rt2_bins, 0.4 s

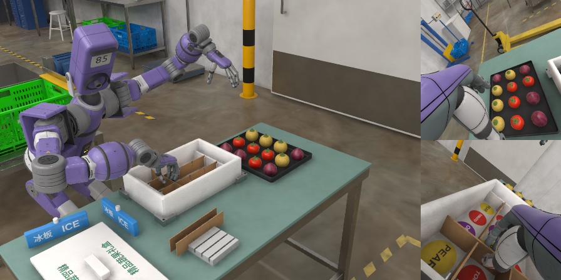R 448 -28 66, 0 14 -99, 18 97 14, 14, tips 15 32 124, 21 62 125, 4 61 125, -12 61 122. L 480 392 302, 0 0 -100, -100 0 0, 96, tips 15 12 123, 21 -106 124, 4 -106 125, -13 -107 122. Base. Camera 1219 -1127 905, -42 79 -46, 89 45 -4

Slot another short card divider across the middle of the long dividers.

0 131 126 155 129 128 124 218 128 128 128 128 127 128 128 128 128 128 128 128 128 128 128 128 128 128 0 128 128 128 128 128 128 128 128 128 128 128 128 128 128 128
